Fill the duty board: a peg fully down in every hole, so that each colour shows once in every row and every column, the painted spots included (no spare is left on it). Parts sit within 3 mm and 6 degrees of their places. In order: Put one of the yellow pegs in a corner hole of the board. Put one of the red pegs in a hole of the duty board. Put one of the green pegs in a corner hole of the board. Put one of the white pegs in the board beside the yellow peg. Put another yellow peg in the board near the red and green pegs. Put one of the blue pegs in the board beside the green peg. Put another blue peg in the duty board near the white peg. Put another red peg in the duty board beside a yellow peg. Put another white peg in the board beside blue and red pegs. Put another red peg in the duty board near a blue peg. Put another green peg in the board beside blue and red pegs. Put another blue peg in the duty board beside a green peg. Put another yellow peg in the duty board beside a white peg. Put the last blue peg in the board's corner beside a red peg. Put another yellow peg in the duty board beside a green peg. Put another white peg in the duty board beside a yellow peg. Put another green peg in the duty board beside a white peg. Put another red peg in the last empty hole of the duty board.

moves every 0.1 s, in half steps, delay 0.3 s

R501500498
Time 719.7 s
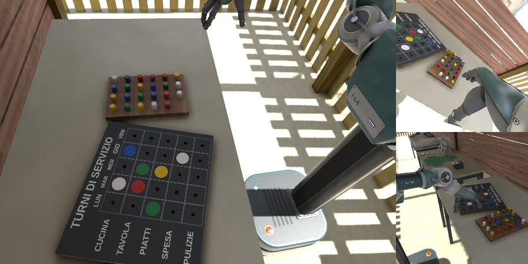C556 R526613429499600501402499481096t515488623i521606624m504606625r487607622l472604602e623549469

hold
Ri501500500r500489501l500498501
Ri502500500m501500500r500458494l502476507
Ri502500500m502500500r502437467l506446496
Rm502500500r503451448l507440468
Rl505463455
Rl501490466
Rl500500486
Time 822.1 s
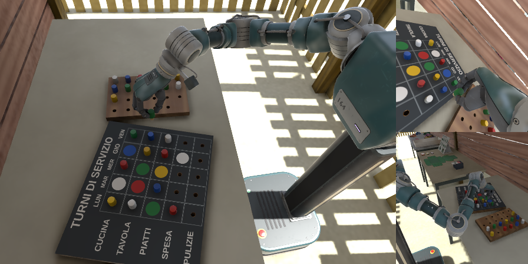C556 R476648363500600500409500458013t515533624i524562625m506560624r490542556l478541551e541628437

R544504405500488500500
R544508401500488500500
R545512397500486500500
R544520401500486500500
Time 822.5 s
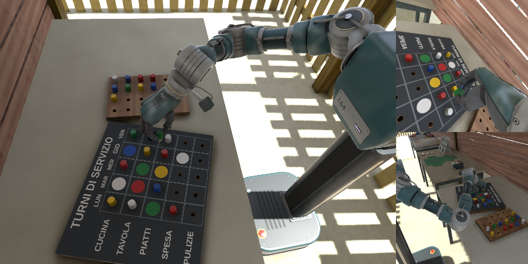C556 R485649342500600500414500449013t515533624i524562625m506560624r490542556l478541551e536631425

R542530413498488499500
R532542435498490499500
R522552457
R512546477499496502500
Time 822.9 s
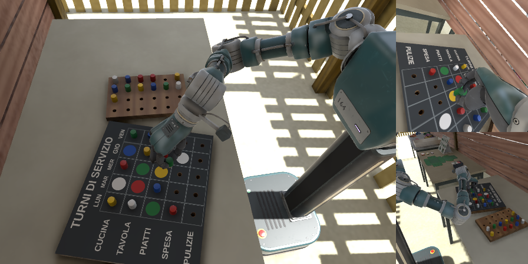C556 R493653322500600500419500442013t515533624i524562625m506560624r490542556l478541551e533635411

R506534489
R503518497
hold
R503502499
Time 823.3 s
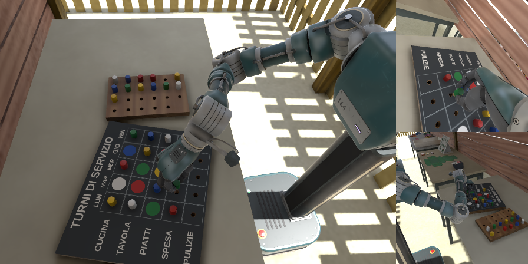C556 R496661316500600500421500439013t515533624i524562625m506560624r490542556l478541551e535640407

hold
hold
hold
hold
hold
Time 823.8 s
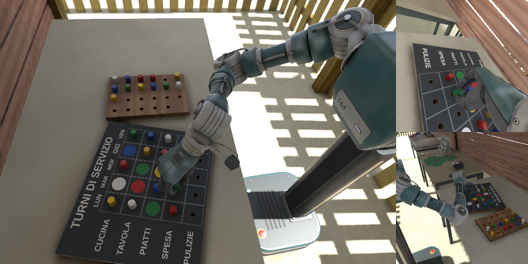C556 R496663316500600500421500439013t515533624i524562625m506560624r490542556l478541551e536640408

hold
R501500498
R501504498e497494501
R501508498
R501510498
R503512499
R503512499
R503512499
R503512499
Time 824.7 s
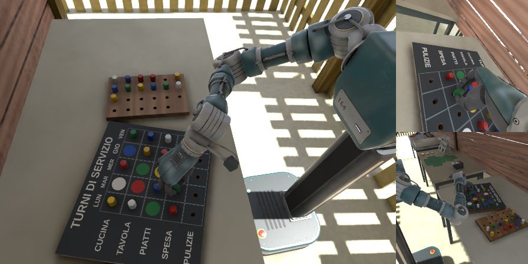C556 R495665316500600500421500439013t515533624i524562625m506560624r490542556l478541551e536640408

R503512499
R503510499
R503506499
hold
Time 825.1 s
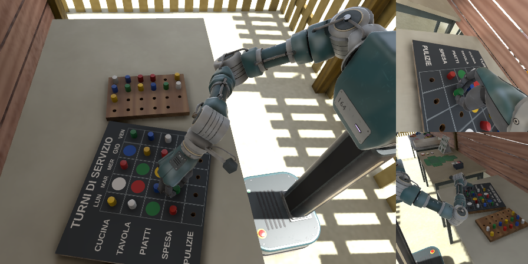C556 R495667316500600500421500439013t515533624i524562625m506560624r490542556l478541551e537641408

hold
R503500499
hold
hold
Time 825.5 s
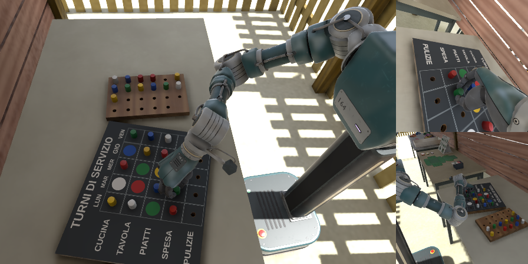C556 R496669316500600500421500439013t515533624i524562625m506560624r490542556l478541551e537642408

R503500499i499495499m500498500r500501500
R503502499t501503500i500498500m500499500
Rt500499500i500501500m500500499r500499500
R501500498t500499500m500501500r500499500
R501494498t500498500i500502500m500502500
R503486499t500498500i500502500m500503500
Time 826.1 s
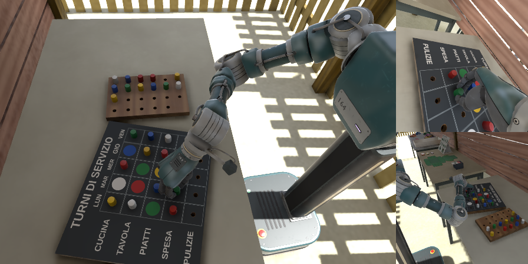C556 R496669316500600500421499439015t515532624i524564625m506560624r490542556l478541551e537642409

R502466501t500496500i500504500m500505500
R500448506500502500500t500493500i500506500m500508500r500500502l500499504
R492438527502504501500t500493500m500507501r500499506l500499503
R488444553502508501500r500499505l501498504
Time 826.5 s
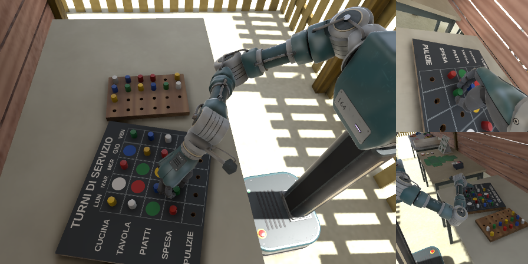C556 R496666316500600500421500439020t515530624i524566625m506564624r490541556l478541551e536641408

R480460580500510500500l501499504
R474476597500514500500m500501500r500500502l501499504
R471490604501514498500r500500502l500500503
R474496603501514498500r500500502e526482582
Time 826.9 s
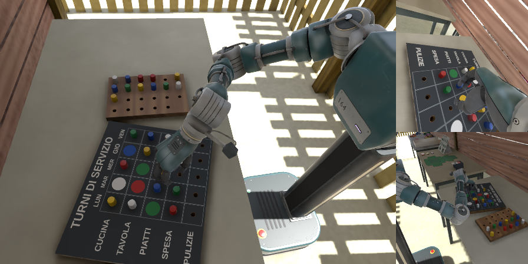C556 R492655328499600500417499444033t515523624i524571625m506571625r490540562l479539557e535636415

R475500601500514500500i500501500r500500502e531480581
R474500603500516500500r500500502
R471498604502516501500
R474500603502514501500
